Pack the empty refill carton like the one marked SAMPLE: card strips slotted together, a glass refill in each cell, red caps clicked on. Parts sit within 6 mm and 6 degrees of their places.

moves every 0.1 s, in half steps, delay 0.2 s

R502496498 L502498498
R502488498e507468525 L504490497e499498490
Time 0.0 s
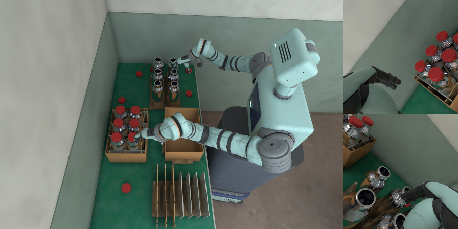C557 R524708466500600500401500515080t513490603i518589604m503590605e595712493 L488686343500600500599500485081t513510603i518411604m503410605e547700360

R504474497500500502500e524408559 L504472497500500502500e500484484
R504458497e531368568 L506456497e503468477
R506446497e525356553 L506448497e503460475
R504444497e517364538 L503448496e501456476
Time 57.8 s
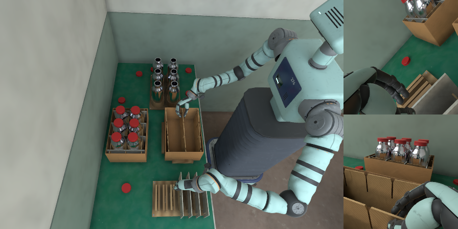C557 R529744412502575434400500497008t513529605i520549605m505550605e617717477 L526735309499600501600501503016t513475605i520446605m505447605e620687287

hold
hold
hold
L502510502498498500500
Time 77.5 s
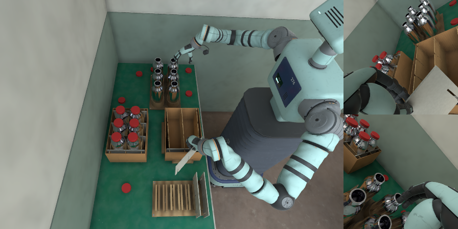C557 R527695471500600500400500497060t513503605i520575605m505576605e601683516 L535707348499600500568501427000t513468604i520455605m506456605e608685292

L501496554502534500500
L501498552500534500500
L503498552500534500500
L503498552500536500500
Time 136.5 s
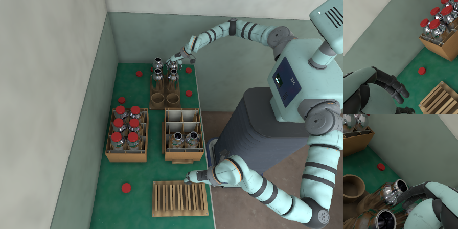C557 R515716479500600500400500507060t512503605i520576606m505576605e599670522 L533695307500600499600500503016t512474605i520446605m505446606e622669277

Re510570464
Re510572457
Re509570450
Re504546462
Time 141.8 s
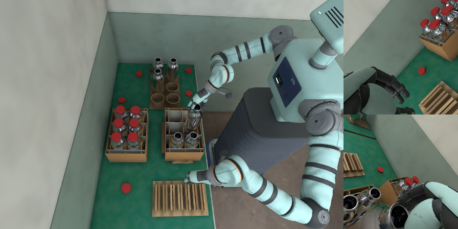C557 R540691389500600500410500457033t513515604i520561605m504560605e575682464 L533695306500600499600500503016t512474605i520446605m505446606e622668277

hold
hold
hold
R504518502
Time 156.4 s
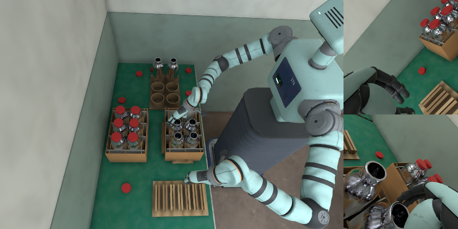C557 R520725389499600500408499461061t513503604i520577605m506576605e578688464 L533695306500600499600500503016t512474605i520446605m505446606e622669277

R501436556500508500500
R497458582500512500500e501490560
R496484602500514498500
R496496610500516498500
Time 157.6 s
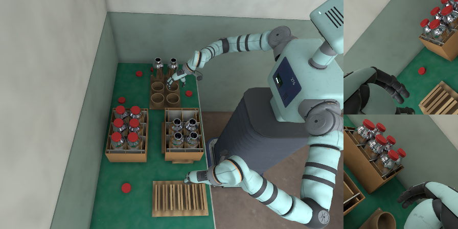C557 R518711442499600500401499487060t513503604i520576605m506576605e588685501 L533695306500600500600500503016t512474605i520446605m505446606e622669277

R496496606502516500500
R496496606500516500500
R496498606500518500500
R498498606500516500500
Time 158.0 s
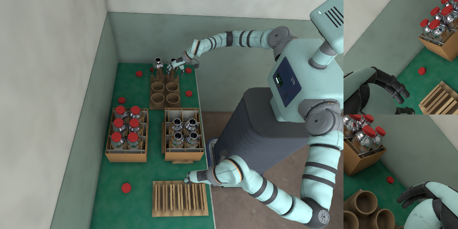C557 R517710466499600500400499500060t513503604i520576605m506576605e596682513 L533695307500600499600500503016t512474605i520446605m505446606e622669277

R498498606502516500500
R496500604502516500500
R497504596500516500500
R500516564500510500500
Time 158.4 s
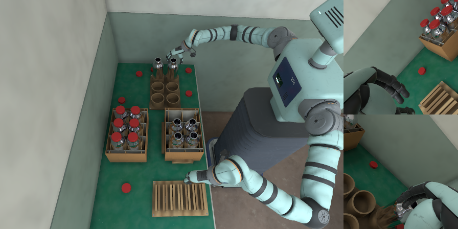C557 R515711489499600500401499512060t513503604i520576605m506576605e604677522 L533695307500600499600500503016t512474605i520446605m505446606e622669277

R500526528
R501518510502502500500
hold
R502498498
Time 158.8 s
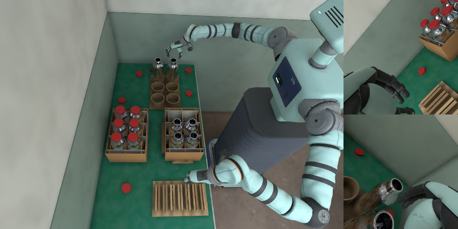C557 R515715504500600500402500519060t513503604i520576605m506576605e608677525 L533695307500600499600500503016t512474605i520446605m505446606e622669277

hold
hold
hold
hold
R502496498
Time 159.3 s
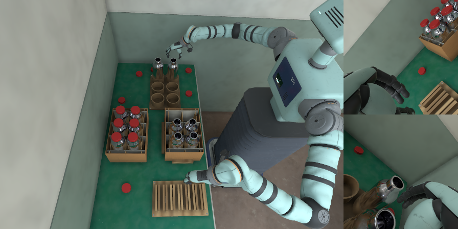C557 R515716504500600500402500520060t513503604i520576605m506576605e608677525 L533695307500600499600500503016t512474605i520446605m505446606e622669277

hold
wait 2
R500514500t500507501i500495500m500495500
R500532498500498500500
R502536498t500506500m500495500
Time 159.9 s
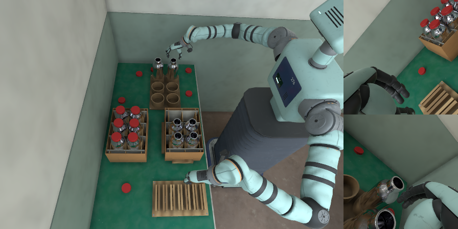C557 R515715504500600500402500520060t513503604i520576605m506576605e608677525 L533695307500600499600500503016t512474605i520446605m505446606e622669277

R502530500t500503500i500495500m500495500
R502520500t500503500i500495500m500495500
R504508500t500504500i500495500m500495500
R504500500i500495500m500495500
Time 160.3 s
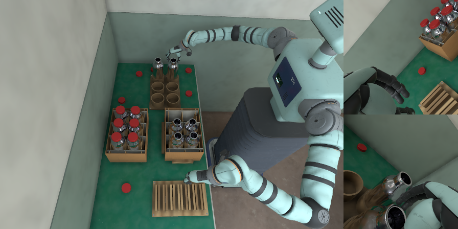C557 R514723504500600500402500519048t513509605i520570605m505570605e608680523 L533695307500600499600500503016t512474605i520446605m505446606e622669277

Rt500504500i500495500m500495500
Rt500504500i500495500m500495500
Rt500499500i500499500m500497500
Rt501516497i499492499m500493498
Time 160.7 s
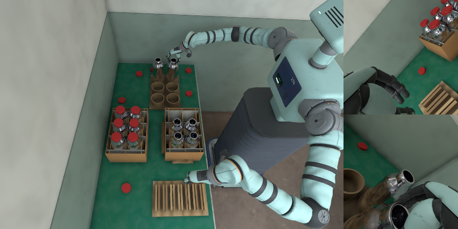C557 R515725504500600500402500519039t513513605i520564606m505564606e609681523 L533695307500600499600500503016t512474605i520446605m505446606e622669277

Rt503532490i498485496m499486494
Rt504543481i498479493m499480491
R502494500t504541482i498479493
R502474500t504542481i497477492m500478491
R502452500
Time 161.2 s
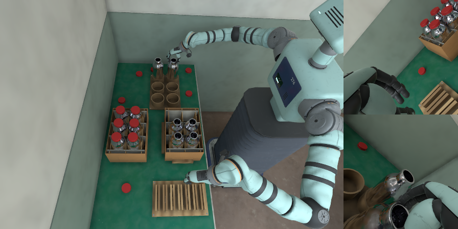C557 R514725504500600500402500519033t513516604i520562605m505562605e609681523 L532695307500600499600500503016t512474605i520446605m505446606e622669277

R502440500
R502432498
R502418498
R502410498
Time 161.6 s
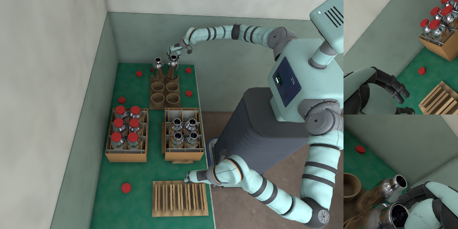C557 R514717504500600500402500519033t513516604i521562605m506562605e608678524 L533695307500600499600500503016t512474605i520446605m505446606e622669277

R505406486498498500500
R510410468498496500500
R517438441500490500500
R523468415500486500500
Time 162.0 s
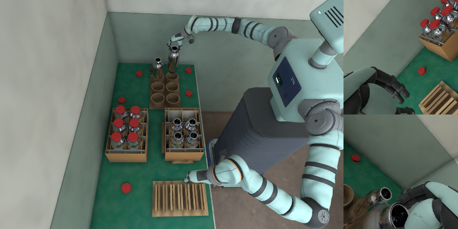C557 R515698503500600500402500519033t512516604i521562605m506562605e605669527 L532695307500600499600500503016t512474605i520446605m505446606e622669277

R525486405500484500500
R528494401500482500500
R528498401498482498500
R527500403498484498500
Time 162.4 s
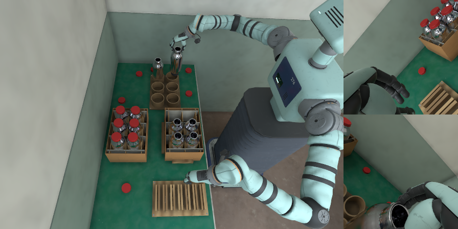C557 R519690486499600500400499509033t512516604i521562605m506562605e601666525 L533695307500600499600500503016t512474605i520446605m505446606e622669277

R527498403500484500500
R526498401498484500500e462518460
R526498401498484500500t506542481i497477493e460520456
R527498403500484500500
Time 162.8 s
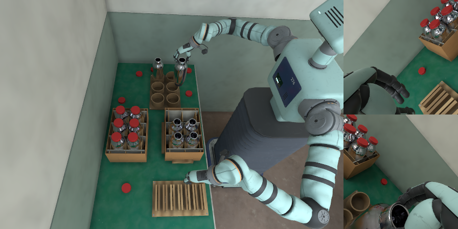C557 R525690464500600501400500497033t512516604i521562605m506562605e594668520 L532695307500600499600500503016t512474605i520446605m505446606e622669277

R527498405500484500500
R527496403498482500500
R527498403498482500500
R527498405498484500500
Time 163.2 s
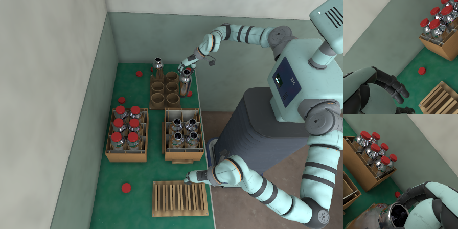C557 R530691442499600501401499484033t513516605i521561605m506562605e585671509 L532695307500600499600500503016t512474605i520446605m505446606e622669277

R527496407498484500500e466510432
R525496413500486500500e472510432
R520498433500488500500
R515496455498492500500
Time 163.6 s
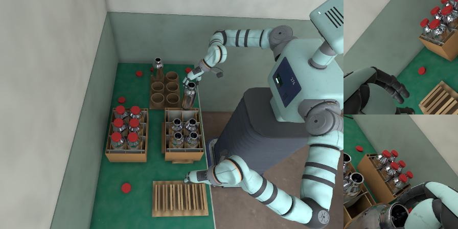C557 R536691420500600500404500472033t513516605i521561605m506562605e577672495 L533695306500600499600500503016t512474605i520446605m505446606e622669277

R509496480
R504496498
hold
hold
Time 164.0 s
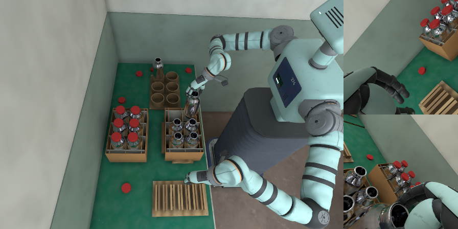C557 R539691409500600500406500466033t513516605i521561605m506562605e574672487 L533695306500600499600500503016t512474605i520446605m505446606e622668277

hold
hold
hold
R504496504t507542480
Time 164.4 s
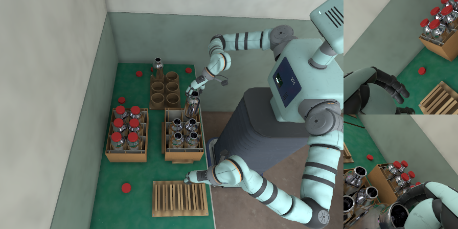C557 R539691409500600500406500466033t513516605i521561605m506562605e574672487 L533695306500600499600500503016t512474605i520446605m505446606e622668277

hold
hold
hold
R504518502
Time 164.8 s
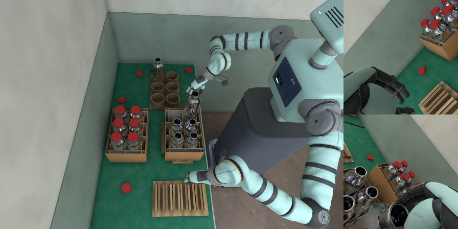C557 R539691409500600500406500466033t515516605i521562605m506562605e574672487 L533695306500600499600500503016t512474605i520446605m505446606e622668277

R504538504502500500500
R504544506t502542481i496476492
R504540504
R504536502
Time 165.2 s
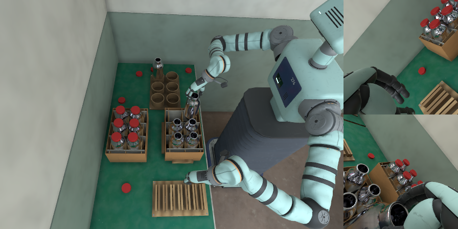C557 R539696409500600500406500466033t517516604i521562605m506561605e575675487 L533695306500600499600500503016t512474605i520446605m505446606e622669277

R504536502
R502536502
R502540502
R502548502
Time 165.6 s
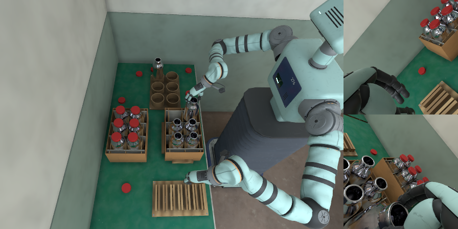C557 R539705410500600501406500466033t516516605i521562605m506561605e578681488 L533695306500600499600500503016t512474605i520446605m505446606e622668277

R502552502
R504550504t501542481
R504544502
R502534502
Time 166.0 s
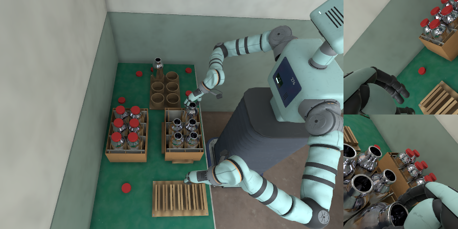C557 R539717410500600501406500466033t516516605i521562605m506561605e582687488 L533695306500600499600500503016t512474605i520446605m505446606e622669277

R502522502
R502508502
hold
hold
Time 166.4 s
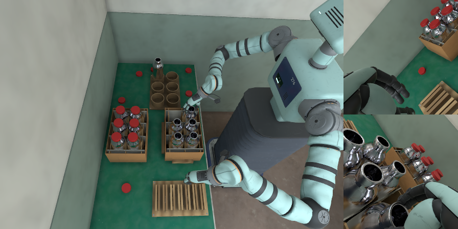C557 R539725410500600501406500466033t514516604i521562605m506562605e585690488 L533695306500600499600500503016t512474605i520446605m505446606e622669277

R502496502t501523494i498488498m499488497
Rt501500500i500499500m500499500
Rt500499500i500501500m500501500
Rt500499500i500501500m501502500
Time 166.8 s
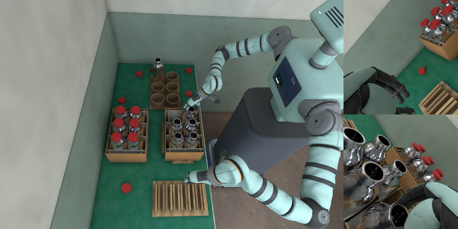C557 R539725410500600501406500466033t514516605i520562606m506562605e585691488 L533695306500600499600500503016t512474605i520446605m505446606e622669277

Rt500499500i500502500m500502500
Ri500503500m500502500
Rt499492499i499508499m500508499
Rt499490499i499512499m500513499
Rt499491500
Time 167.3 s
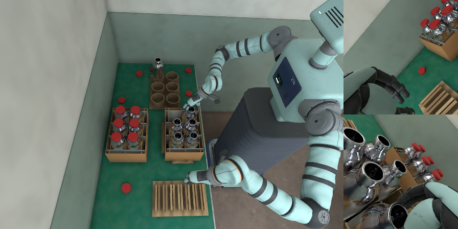C557 R539725410500600501406500466040t514512605i521565606m506565606e585690488 L533695306500600499600500503016t512474605i520446605m505446606e622669277

Ri500505500m500505500
hold
Ri500499500
R502484502t500501500
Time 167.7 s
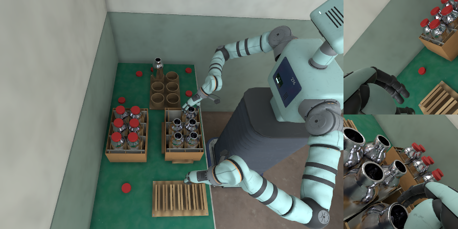C557 R539725410500600501406500466061t513502605i520577605m506577605e585690488 L533695306500600499600500503016t512474605i520446605m505446606e622669277

R502462502
R497442512
R488430529502504500500
R475442553500508500500
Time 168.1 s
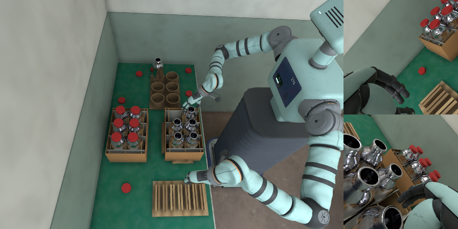C557 R539720410500600500406500466060t513503605i520575605m506576605e584689488 L533695306500600499600500503016t512474605i520446605m505446606e622669277

R464472574500510500500
R457492586500514500500
R455498590500514500500
R457498590500514500500
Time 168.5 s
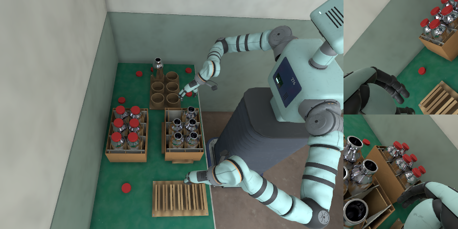C557 R532711423500600501404500472060t513503605i520575605m506576605e583683495 L533695306500600500600500503016t512474605i520446605m505446606e622669277

R457496590500514500500
R457496590500514500500
R455496588502514502500
R455498588502514502500
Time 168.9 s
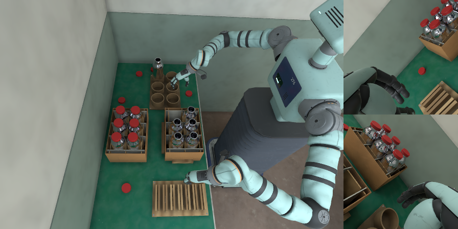C557 R522711443500600500401501483060t513503605i520575605m506576605e587679506 L533695306500600499600500503016t512474605i520446605m505446606e622669277

R457498590500514502500
R457498588500514500500
R457496588500514500500
R457496588500514502500
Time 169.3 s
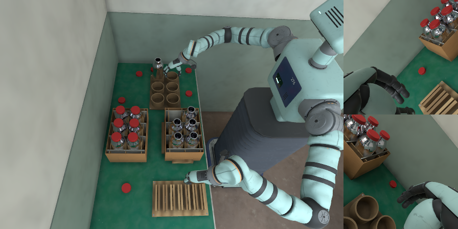C557 R511711462500600500400500494060t513503605i520575605m506576605e591676512 L533695307500600499600500503016t512474605i520446605m505446606e622669277

R455496588500514502500
R455496588502514502500
R457496588502514502500
R457500586500514502500
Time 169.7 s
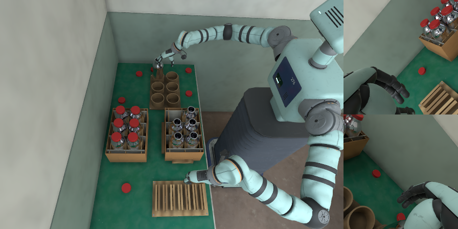C557 R501711482500600500400500504060t513503605i520575605m506576605e591673514 L533695307500600499600500503016t512474605i520446605m505446606e622669277

R459504582500514502500
R468510562502510502500
R484522533
R495522512502502502500
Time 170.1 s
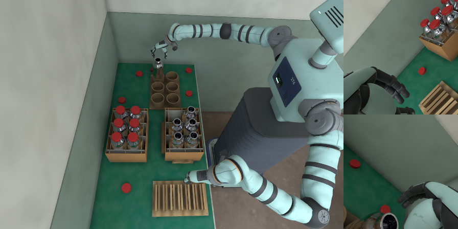C557 R491712501500600500401500514060t513503605i520575605m506576605e588670512 L533695307500600499600500503016t512474605i520446605m505446606e622669277

hold
hold
hold
R502498500
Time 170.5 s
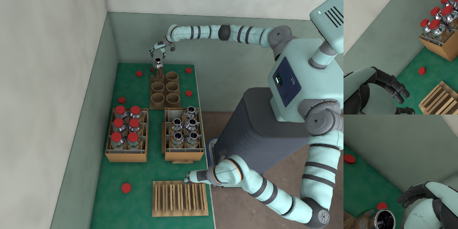C557 R490716504499600500401499516060t513503605i520575605m506576605e586671510 L533695307500600499600500503016t512474605i520446605m505446606e622668277

R502506500t500505500i500494500m500495500
R502522498
R502532496498502498500i500494500m500495500
R502532498t500504500i500494500m500495500
R502524498500500500500t500504500i500495500m500495500
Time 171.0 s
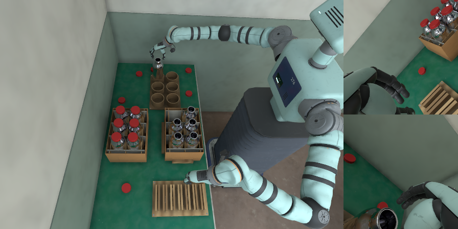C557 R489718503499600501401499516053t513506605i520571605m506573605e586672509 L533695307500600499600500503016t512474605i520446605m505446606e622668277

R504512500t500504500i500495500m500495500
R504504500t500504500i500495500m500495500
Rt500504500i500495500m500495500
Rt500504500i500496500m500495500
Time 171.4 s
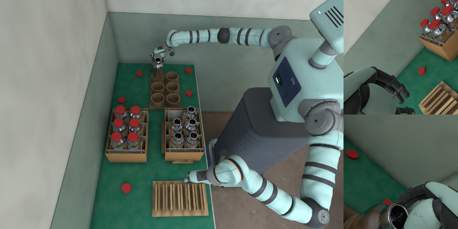C557 R489724503500600500401500516043t513510605i520565605m506567605e586674508 L532695307500600499600500503016t512474605i520446605m505446606e622668277

Rt500499500i500501500m500495500
Rt500501500i499500500m500499500
Rt501518497i499492499m499493498
Rt502532491i499485497m499487495
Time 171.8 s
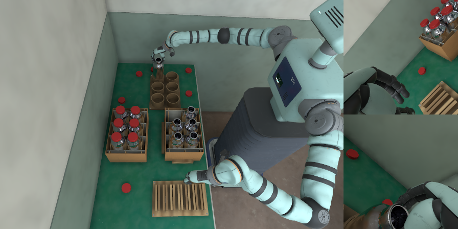C557 R490725503500600500401500516038t513511605i520563605m506562606e586674508 L533695307500600499600500503016t512474605i520446605m505446606e622668277

Rt502528492i499487497m499488495
R502484500t502530491i498485496m500486495
R502462500t502529491
R502444500t502531490i498483496m500485495
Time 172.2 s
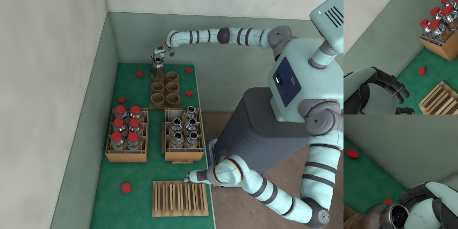C557 R490724503500600500401500516034t513515604i520562605m505562605e586674508 L532695307500600499600500503016t512474605i520446605m505446606e622668277

R504434500
R502424500t503535487i498481494m499483493
R502412500t504539484i498479493m499481492
R505406490t505540483i498478493m499480492
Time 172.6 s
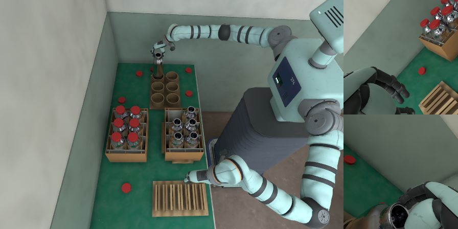C557 R490712503500600500401500516034t513515604i520562605m505562605e586671510 L533695307500600499600500503016t512474605i520446605m505446606e622668277

R509404476500498500500m500480492
R517424453500494500500
R526456427500488500500
R531480410500486500500e496498498
